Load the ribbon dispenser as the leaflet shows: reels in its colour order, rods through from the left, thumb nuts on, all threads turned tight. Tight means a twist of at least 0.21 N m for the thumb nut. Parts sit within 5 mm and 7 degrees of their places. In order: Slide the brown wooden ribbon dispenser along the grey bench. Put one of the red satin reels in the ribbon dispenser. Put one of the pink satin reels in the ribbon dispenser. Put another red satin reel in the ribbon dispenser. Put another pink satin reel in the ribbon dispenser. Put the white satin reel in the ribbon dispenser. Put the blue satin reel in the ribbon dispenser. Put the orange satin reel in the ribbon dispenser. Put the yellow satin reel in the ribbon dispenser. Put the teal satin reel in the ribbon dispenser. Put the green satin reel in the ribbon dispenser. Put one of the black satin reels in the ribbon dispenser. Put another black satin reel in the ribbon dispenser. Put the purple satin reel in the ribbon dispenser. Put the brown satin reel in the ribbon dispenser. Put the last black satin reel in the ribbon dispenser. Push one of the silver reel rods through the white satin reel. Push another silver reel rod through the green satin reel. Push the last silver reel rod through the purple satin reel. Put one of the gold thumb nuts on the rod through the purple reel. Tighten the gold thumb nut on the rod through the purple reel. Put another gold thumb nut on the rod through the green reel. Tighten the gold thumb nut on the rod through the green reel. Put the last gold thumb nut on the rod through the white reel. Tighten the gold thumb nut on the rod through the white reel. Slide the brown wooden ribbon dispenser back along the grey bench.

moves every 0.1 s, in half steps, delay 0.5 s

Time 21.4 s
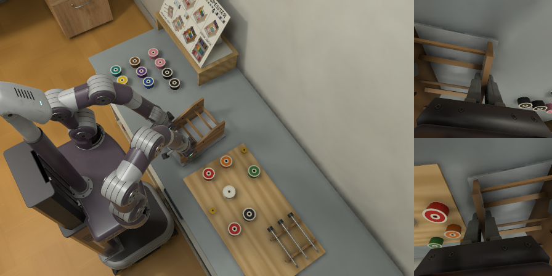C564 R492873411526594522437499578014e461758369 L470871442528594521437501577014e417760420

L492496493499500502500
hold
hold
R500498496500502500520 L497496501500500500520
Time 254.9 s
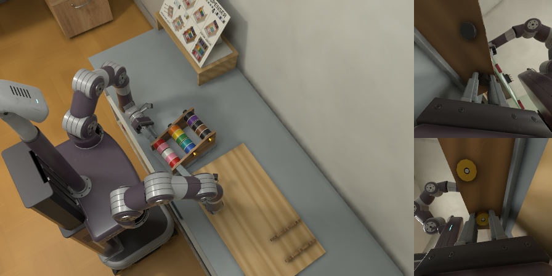C564 R480872394435511575518598500028e506798346 L453873427565507425444437446024e413801466

R496498500570484414500 L498500499462496545500
R496498500570484414500 L498498499465496545500
R496500500570484414500 L498498499465496545500
R497500501561486426462 L498498499471496534468
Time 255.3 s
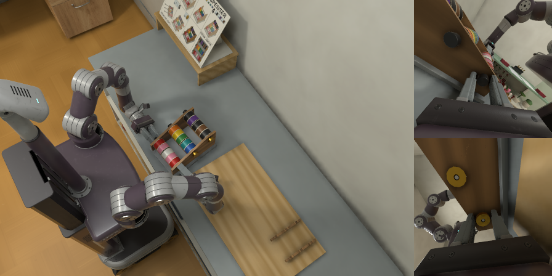C564 R481872394436512576518598499038e507797346 L454873427565508425437451440032e412800465

R498500499510498487500 L498498499509500489500
R498498499456510553500 L498498499548506440500
R500500500429518588500 L500498500569508415500
R500500500426518589500 L500498500569508415500
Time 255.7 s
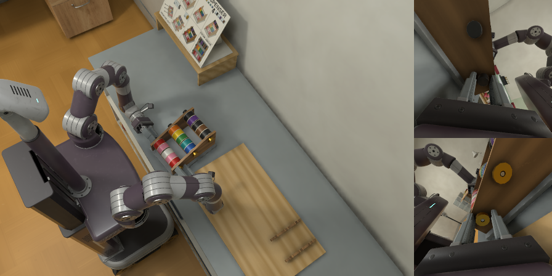C564 R480872394436512576567557548038e504798346 L453873427565508425460419456032e413800467

R499500502451512557500 L498498499544504447500
R501498503 L497498498518502480500
L497498498505500496500
hold
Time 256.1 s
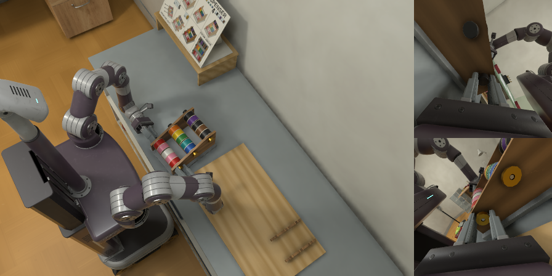C564 R480872394435512575565561546030e504798346 L453873427565508425446434447024e413800466

hold
R501498503476506525500
R501498503460510546500
R501498503467510537500
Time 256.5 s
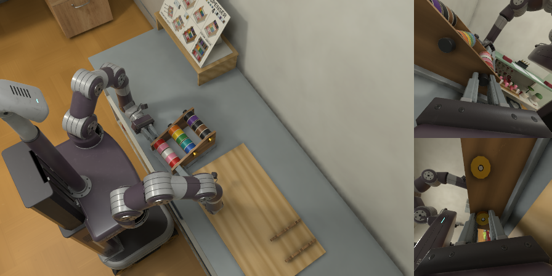C564 R480872393435512575541589522028e505798346 L454873427565508425430470436023e412800464

hold
R499500502495502504500
hold
hold
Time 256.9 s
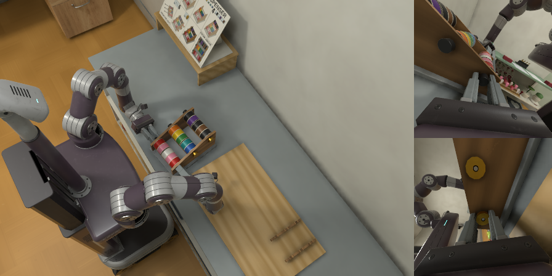C564 R480872393435512575531594512028e506798346 L454873427565508425429471435023e412800464

R499500502488504514500
R499500502479506525510
R499500502482506520500
hold
hold
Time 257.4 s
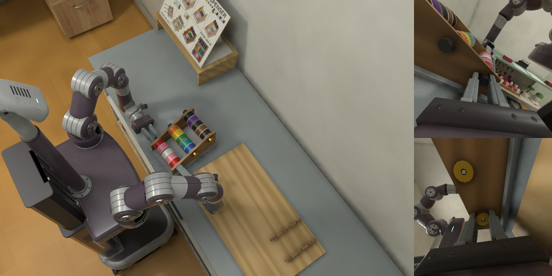C564 R480872394435512575521598503028e506797346 L454873427565508425429471435023e412800464

R501498503503500495500
R501498503526494467500
R499498502550488437500
R496498500564486421500
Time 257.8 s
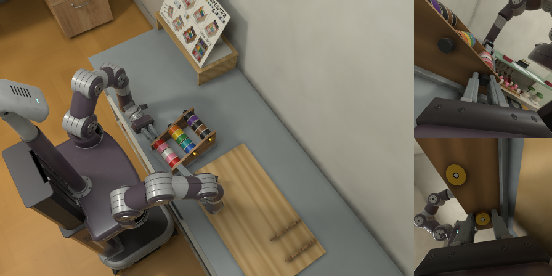C564 R480872393436512576510599493038e507797346 L454873427565508425429471435023e412800464

R494498499564486421500
R496498500542490448500
R497498501515496481500
hold
